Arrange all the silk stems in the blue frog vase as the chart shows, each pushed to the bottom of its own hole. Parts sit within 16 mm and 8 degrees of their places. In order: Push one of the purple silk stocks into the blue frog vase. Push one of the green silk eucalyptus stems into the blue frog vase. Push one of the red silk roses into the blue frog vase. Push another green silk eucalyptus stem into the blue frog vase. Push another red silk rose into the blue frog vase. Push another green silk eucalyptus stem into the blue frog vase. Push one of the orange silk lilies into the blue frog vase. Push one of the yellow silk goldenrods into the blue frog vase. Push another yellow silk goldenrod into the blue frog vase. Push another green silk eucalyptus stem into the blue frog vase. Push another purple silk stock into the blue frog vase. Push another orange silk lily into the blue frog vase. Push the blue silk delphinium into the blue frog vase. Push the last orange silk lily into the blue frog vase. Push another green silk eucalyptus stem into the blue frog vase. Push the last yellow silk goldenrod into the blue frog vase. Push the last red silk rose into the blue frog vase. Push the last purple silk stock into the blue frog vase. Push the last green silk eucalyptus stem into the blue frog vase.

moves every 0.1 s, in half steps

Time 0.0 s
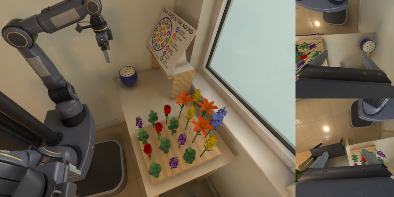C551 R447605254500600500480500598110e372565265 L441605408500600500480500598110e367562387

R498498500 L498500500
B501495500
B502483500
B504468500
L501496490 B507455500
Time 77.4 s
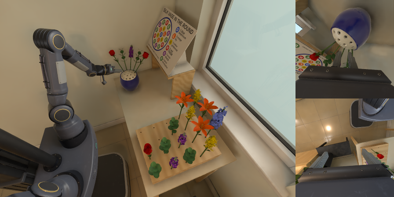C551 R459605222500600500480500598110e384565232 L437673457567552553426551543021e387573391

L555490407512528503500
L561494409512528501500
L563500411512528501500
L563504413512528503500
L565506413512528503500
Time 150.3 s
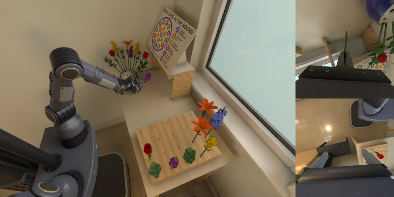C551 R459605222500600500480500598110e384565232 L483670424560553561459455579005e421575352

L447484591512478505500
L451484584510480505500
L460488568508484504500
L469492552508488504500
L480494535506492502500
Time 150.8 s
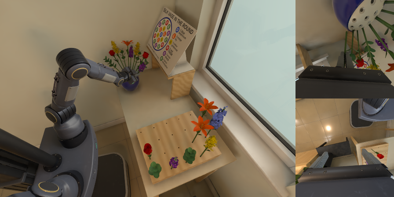C551 R459605222500600500480500598110e384565232 L471667444546549574450446567005e425578355

L487494521502494500500
hold
L496498502
hold
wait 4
L500498498
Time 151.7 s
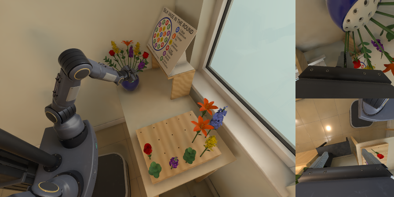C551 R459605222500600500480500598110e384565232 L470667447544548576448445565005e426579355

hold
hold
hold
L496502502
L496506504500500502500
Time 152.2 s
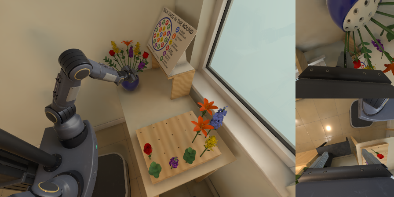C551 R459605222500600500480500598110e384565232 L470667447544548576448445565005e426579355

L494508506
L494508504
L492510504
L492512506
L490516507
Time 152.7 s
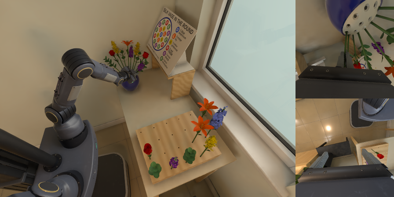C551 R459605222500600500480500598110e384565232 L468670449544549576448445565005e427580358

L487520509
L485522509
L485522511
L487520511
L488518507
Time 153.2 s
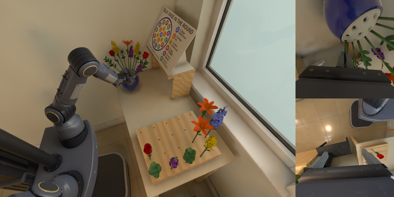C551 R459605222500600500480500598110e384565232 L465676451543549576448445565005e429583364

L490514505
L492510506
L496506504
hold
L498500500
hold
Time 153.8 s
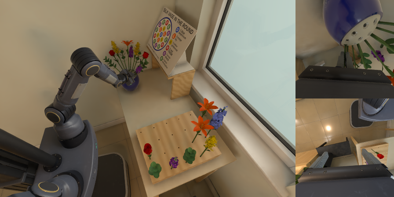C551 R459605222500600500480500598110e384565232 L464678452543549576449444565005e431584366

hold
L498500500500500498516
L500498500
L500498500500500500500
hold
hold
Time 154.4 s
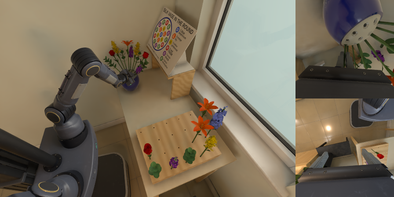C551 R459605222500600500480500598110e384565232 L464678452543548576448444565014e431584366

L496498500
L490496493
L485494485
L483492479
L483492473498502500500
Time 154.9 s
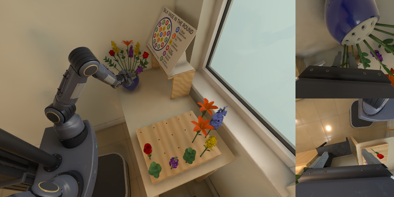C551 R459605222500600500480500598110e384565232 L462677449544548576448444565021e429583364

L498496460496504498500
L517502447494508496500
L538508432492514496500
L550510421488516495500
L557512413486518495500
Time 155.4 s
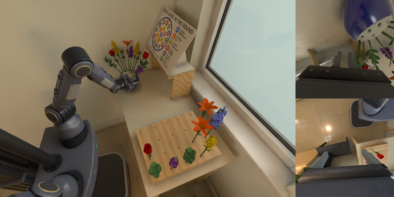C551 R459605222500600500480500598110e384565232 L468679433552552568453451573021e426579359

L563514411486520493500
L567514409486520493500
L567514411488518493500
L567514409486520493500e509506476
L567512411486520495500e509508482
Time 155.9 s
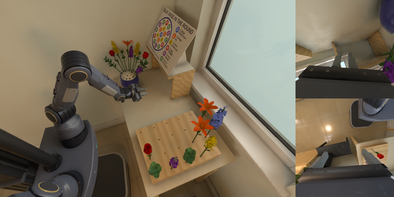C551 R459605222500600500480500598110e384565232 L487683409566556551465463586021e427580353

L567512411486520495500
L565512411486518493500
L565512411486518493500
L565512411488520493500
L565512413488520493500
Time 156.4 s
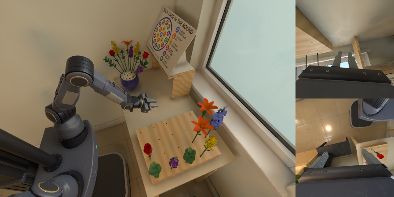C551 R459605222500600500480500598110e384565232 L505687385576557532479475595021e431583349

L565510411486520493500
L565510411486518495500
L563512411488518495500
L563512409488518493500
L561510409488518493500
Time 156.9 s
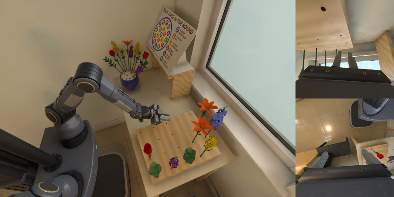C551 R459605222500600500480500598110e384565232 L523690360582555512495487599021e437589347

L561510411488518493500
L561510411488518495500
L554508419488514495500
L550508425490512495500
L541508438492510496500
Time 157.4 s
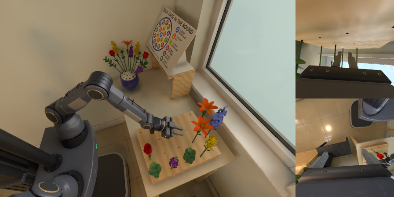C551 R459605221500600500480500598110e384565232 L539693337585552494508497600021e444598345

L531504454494508496500
L520502469496506498500
L511500483
L504500492
hold
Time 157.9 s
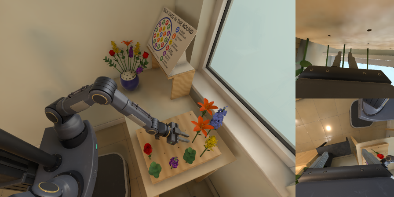C551 R459605221500600500480500598110e384565232 L545694329586550489513500599021e447603343

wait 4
L496496504
hold
L498498502
hold
hold
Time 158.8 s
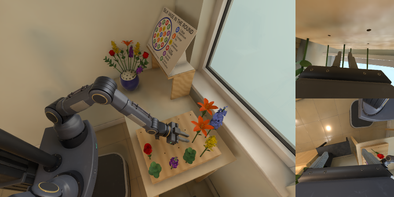C551 R459605221500600500480500598110e384565232 L545694329586550489513500599021e447603344

L504502500
L512506499
L522512497500502500500
L532514496
L534510496
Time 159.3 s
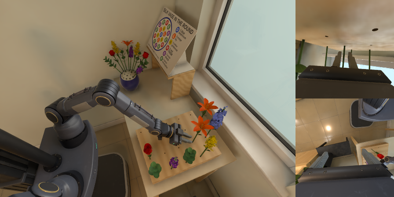C551 R459605221500600500480500598110e384565232 L550697328586550488514500599021e450607344

L528506496500500498479
L520502499
L512500501
hold
hold
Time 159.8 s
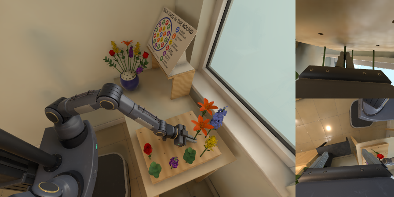C551 R459605221500600500480500598110e384565232 L555698327586550488514500599005e452612343

hold
hold
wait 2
L498498502500500500500
L498496502
L498488502
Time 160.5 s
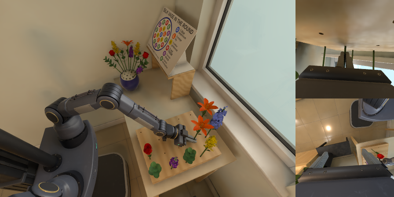C551 R459605221500600500480500598110e384565232 L555698327586550488514500599005e452611343

L498474502
L498454502
L498438502
L498440502
L496448504
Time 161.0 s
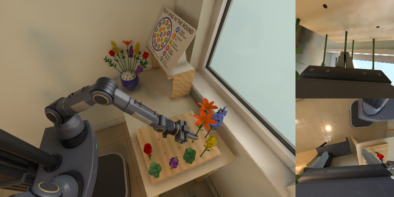C551 R459605221500600500480500598110e384565232 L555685328586550488514500599005e448604344

L489458511500498502500
L479468521502494502500
L460472540504490502500
L445474559506488502500
L432474570506486502500
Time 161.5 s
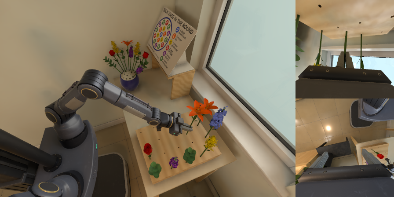C551 R459605221500600500480500598110e384565232 L546677338586552496506497600005e440593343

L426478578506484504500
L423480582506482504500
L421482582506482504500
L422482580508482502500
L421484582508482502500
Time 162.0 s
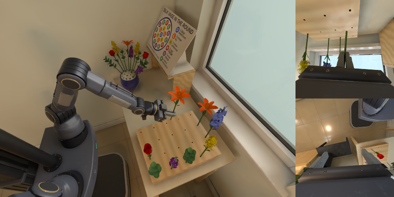C551 R459605222500600500480500598110e384565232 L525672359583554513490491599005e428580344

L421484582506482502500
L419484584506482502500
L419484582506482502500
L422484580506482502500e460476506
L421484582508482500500e461478510
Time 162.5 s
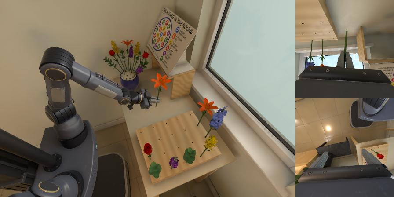C551 R459605222500600500480500598110e384565232 L504667381579554529474486596005e416572348

L421484582508484500500e463480516
L421484582506484502500e461482520
L423484582506482502500e461482524
L423484582506482500500e463486526
L423484584506482500500e462488528
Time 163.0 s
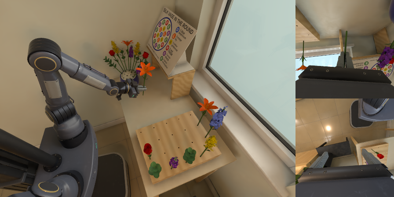C551 R459605222500600500480500598110e384565232 L483663404572553544460480589005e405567354

L423484586506480500500
L425484586506480500500
L431486586506482500500
L433486593506482500500
L439488597506480500500
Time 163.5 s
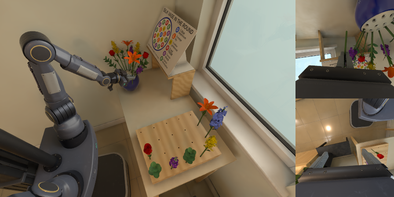C551 R459605222500600500480500598110e384565232 L464660428563551559446475580005e394565364

L449490597506480502500
L463494598506480502500
L481500593504482502500
L502506572502488502500
L513508553502492502500
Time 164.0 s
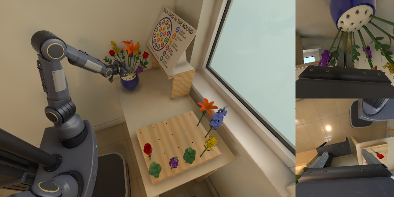C551 R459605222500600500480500598110e384565232 L459660452552550569435471570005e400568371

L514506535
L511504517500498500500
L504500506
hold
L498498500
hold
